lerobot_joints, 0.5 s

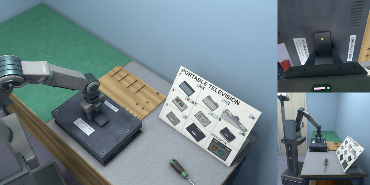R joints 136 32 36 110 155 -46 79, -83 -451 106, 0 0 -100, 26 -96 0, 50. Torso joints 542. Base. Camera -960 -157 1286, 56 -35 -75, -53 -85 -1
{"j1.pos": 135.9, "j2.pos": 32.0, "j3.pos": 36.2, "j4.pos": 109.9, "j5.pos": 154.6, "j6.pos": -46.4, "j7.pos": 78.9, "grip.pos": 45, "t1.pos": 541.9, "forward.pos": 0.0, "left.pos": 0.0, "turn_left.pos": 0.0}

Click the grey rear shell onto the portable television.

{"j1.pos": 134.1, "j2.pos": 34.3, "j3.pos": 33.9, "j4.pos": 111.1, "j5.pos": 152.5, "j6.pos": -42.8, "j7.pos": 80.8, "grip.pos": 36, "t1.pos": 542.1, "forward.pos": 0.0, "left.pos": 0.0, "turn_left.pos": 0.0}
